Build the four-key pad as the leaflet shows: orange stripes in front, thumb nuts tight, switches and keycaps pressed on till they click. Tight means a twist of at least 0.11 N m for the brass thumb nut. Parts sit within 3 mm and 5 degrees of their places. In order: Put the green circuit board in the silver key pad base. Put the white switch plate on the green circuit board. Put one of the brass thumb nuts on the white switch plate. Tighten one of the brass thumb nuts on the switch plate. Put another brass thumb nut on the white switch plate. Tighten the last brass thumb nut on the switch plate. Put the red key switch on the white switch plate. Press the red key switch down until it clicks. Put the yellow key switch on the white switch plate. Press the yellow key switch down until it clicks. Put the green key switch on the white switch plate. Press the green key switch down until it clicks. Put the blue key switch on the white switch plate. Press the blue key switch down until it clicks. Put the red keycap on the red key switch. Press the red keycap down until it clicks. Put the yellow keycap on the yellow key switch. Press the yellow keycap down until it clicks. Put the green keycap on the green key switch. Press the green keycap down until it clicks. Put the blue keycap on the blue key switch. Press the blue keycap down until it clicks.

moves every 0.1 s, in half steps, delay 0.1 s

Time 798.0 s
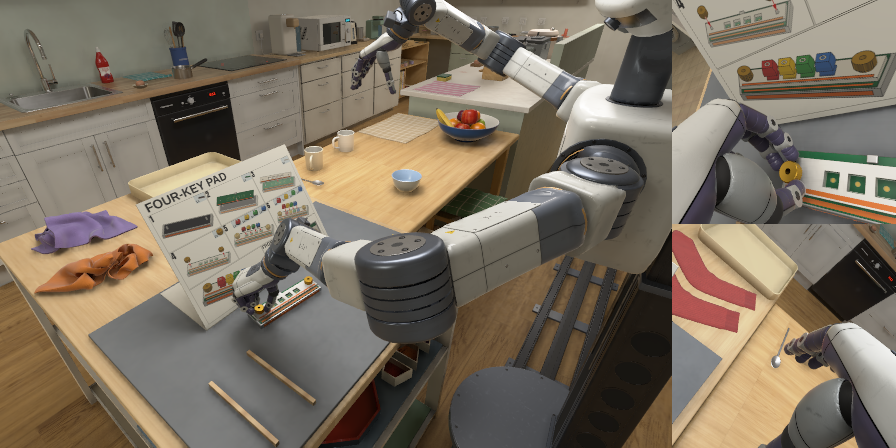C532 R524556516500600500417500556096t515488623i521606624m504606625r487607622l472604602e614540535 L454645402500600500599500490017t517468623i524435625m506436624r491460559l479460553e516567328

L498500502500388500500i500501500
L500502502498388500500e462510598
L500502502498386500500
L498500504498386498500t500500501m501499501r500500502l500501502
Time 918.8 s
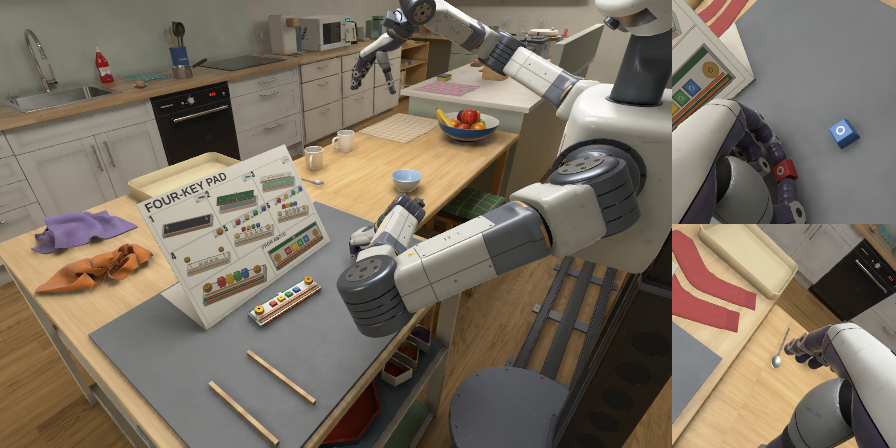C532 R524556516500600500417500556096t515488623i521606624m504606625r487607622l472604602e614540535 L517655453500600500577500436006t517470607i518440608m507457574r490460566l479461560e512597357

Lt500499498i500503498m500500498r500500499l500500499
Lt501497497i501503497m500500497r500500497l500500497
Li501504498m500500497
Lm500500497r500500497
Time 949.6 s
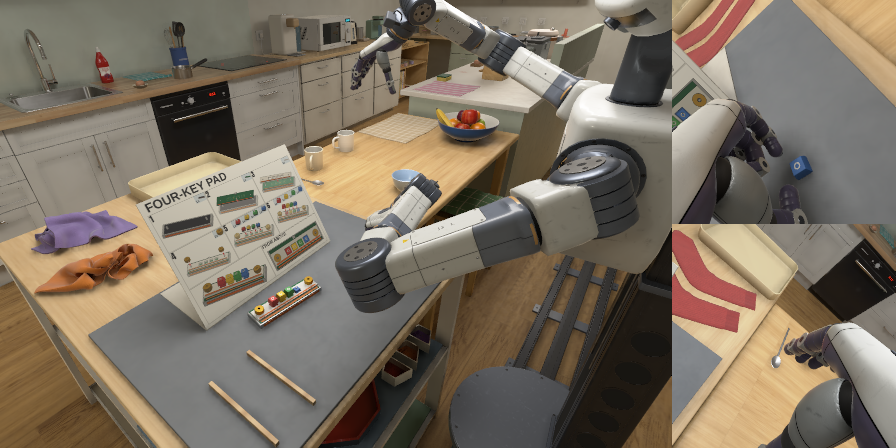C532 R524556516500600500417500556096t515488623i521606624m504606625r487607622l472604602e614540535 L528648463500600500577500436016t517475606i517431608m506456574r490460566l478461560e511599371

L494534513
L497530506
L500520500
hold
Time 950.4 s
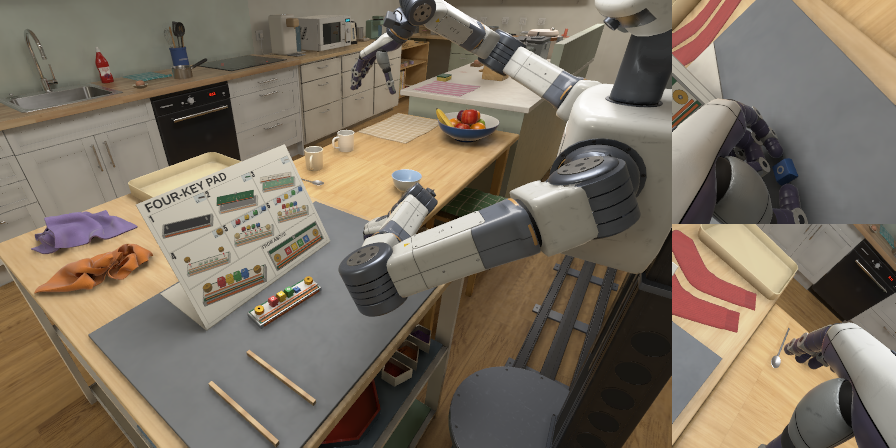C532 R524556516500600500417500556096t515488623i521606624m504606625r487607622l472604602e614540535 L527655465500600500577500436014t517474606i517433608m506456574r490460566l478461560e512602372

Lt500498500i500505500
Lt500498500i500505500
Lt500498500i501505500
Lt500497500i501505500
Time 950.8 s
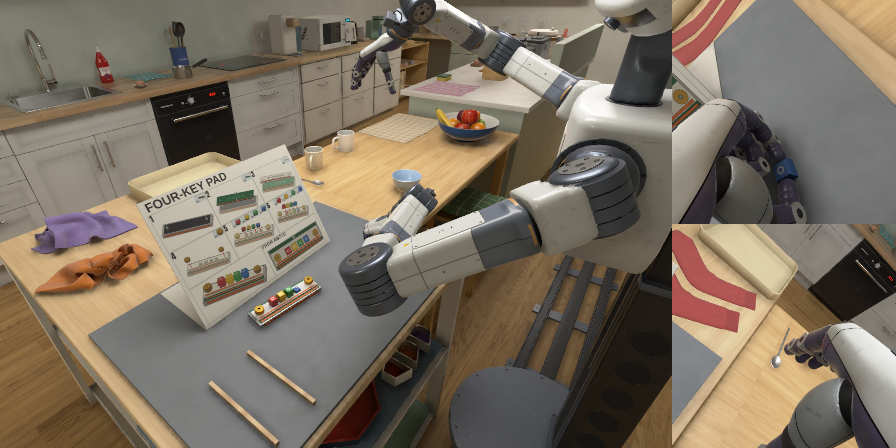C532 R524556516500600500417500556096t515488623i521606624m504606625r487607622l472604602e614540535 L527655465500600500577500436007t518470606i518439608m506456574r490460566l478461560e512602372

hold
Lt500499499i500502498m500500499l501500499
Lt500497498i500504497m500500497r500500497l501500497
hold
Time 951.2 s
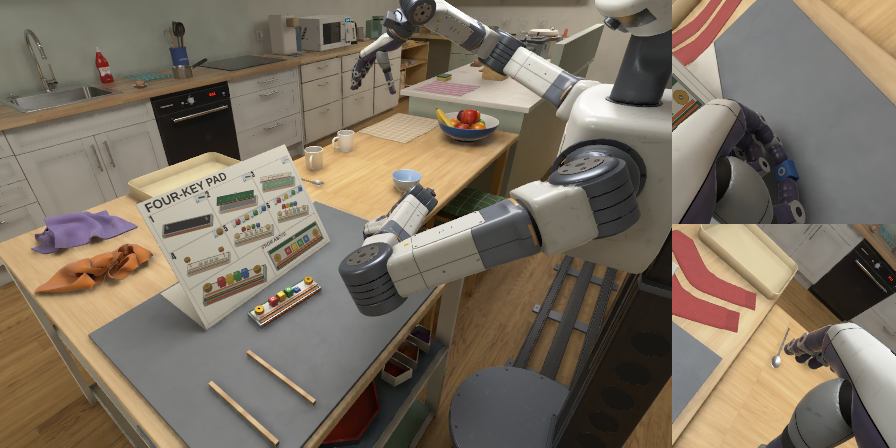C532 R524556516500600500417500556096t515488623i521606624m504606625r487607622l472604602e614540535 L527655465500600500577500436006t518470607i518441608m506456574r490460566l479461559e512602372

Lt500496499i501505498m500500497r500500497
Lm500500497r500500497l501499497
Lt500497498m500500497
Li501506497m500500497r500500497
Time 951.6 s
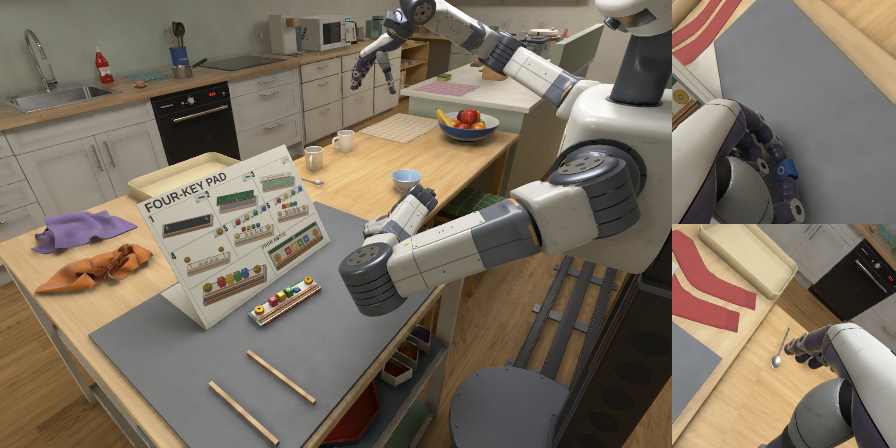C532 R524556516500600500417500556096t515488623i521606624m504606625r487607622l472604602e614540535 L527655465500600500577500436005t518468607i518440609m506456570r490460562l479461555e512602372

Lm500500497r500500497l500499498
L500490500
L500472500m500500497r500499498
L491452495e487470494
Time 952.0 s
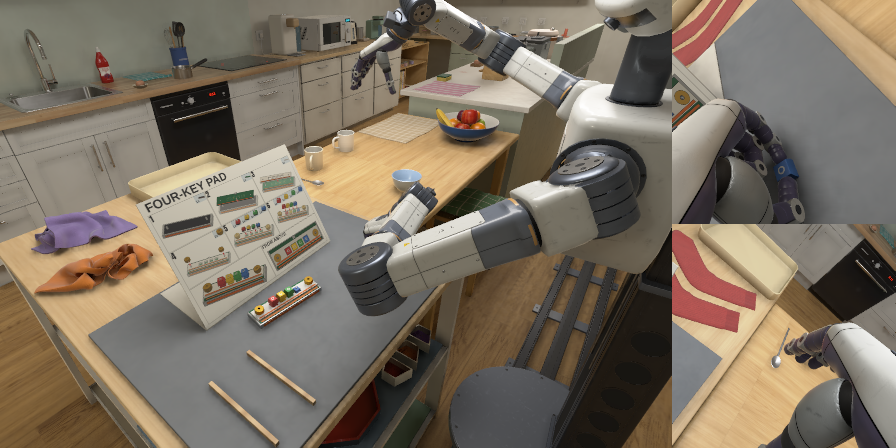C532 R524556516500600500417500556096t515488623i521606624m504606625r487607622l472604602e614540535 L527654465500600500577500436005t518468607i518440609m506456566r490460559l479460553e512602372

L476438481
L456442463500504500500
L436464446500506500500m500499500r500499499l500499499
L421484434500506500500
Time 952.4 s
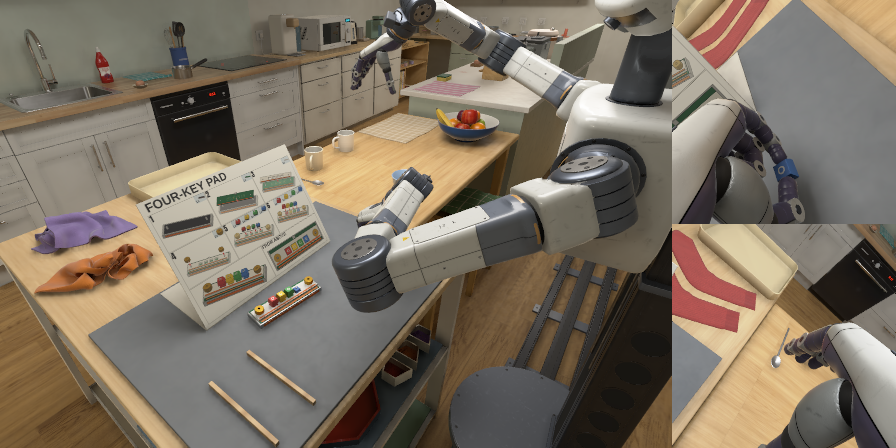C532 R524556516500600500417500556096t515488623i521606624m504606625r487607622l472604602e614540535 L521643460500600500576500435005t518468607i518440609m506456565r490459558l479459553e509595367

L416496430500504500500e505464404
L416500430500506500500e511462409
L416500430500506500500
L416500430500506500500
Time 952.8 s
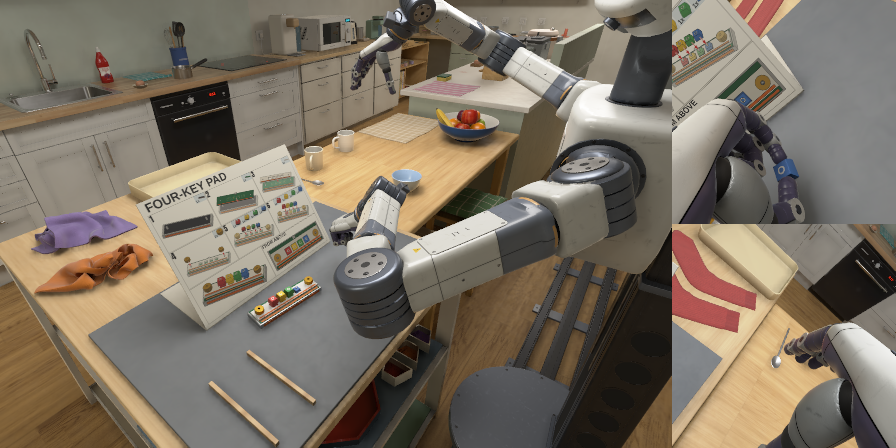C532 R524556516500600500417500556096t515488623i521606624m504606625r487607622l472604602e614540535 L504642446500600500573500432006t518468607i518440609m506455565r490458558l478458552e510588348

L416500430500504500500
L416500430500504500500
L416500430500506500500
L421502434500506500500
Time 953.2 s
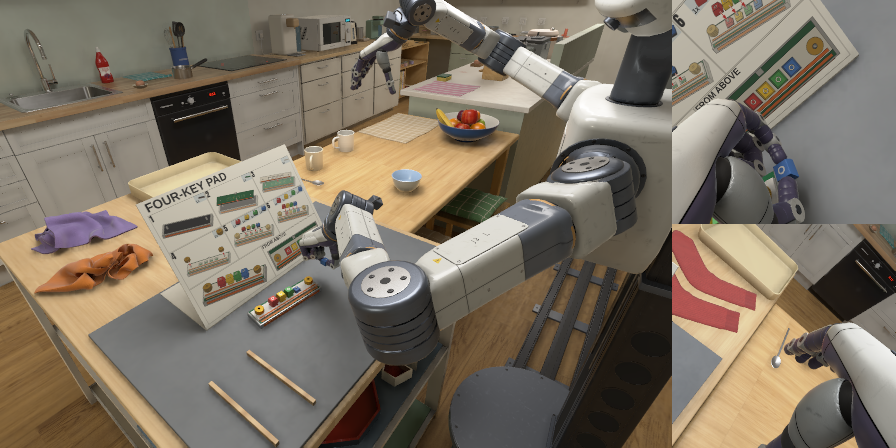C532 R524556516500600500417500556096t515488623i521606624m504606625r487607622l472604602e614540535 L486642432500600500571500429006t518468607i518440609m506455565r490458558l478458552e514582334

L429504439502504500500
L443508453502504500500
L462516467e505490489
L480516484
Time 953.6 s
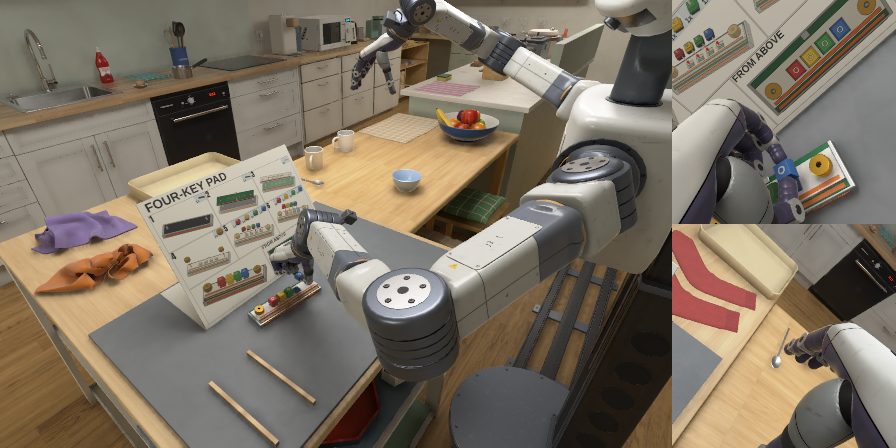C532 R524556516500600500417500556096t515488623i521606624m504606625r487607622l472604602e614540535 L473643421500600501568500427006t518468607i518440609m506455565r490458558l478458552e518579326

L491510493
hold
hold
hold
L502506500
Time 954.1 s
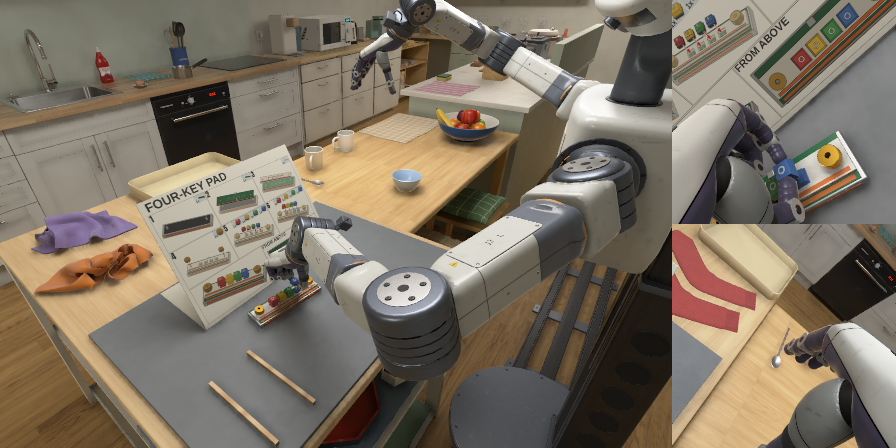C532 R524556516500600500417500556096t515488623i521606624m504606625r487607622l472604602e614540535 L471645419500600501568500427006t518468607i518440609m506455565r490458558l478458552e518578326

L502514500498500500500
L502516500
L500514500t500498499i501505498
Lt500499499i500502499
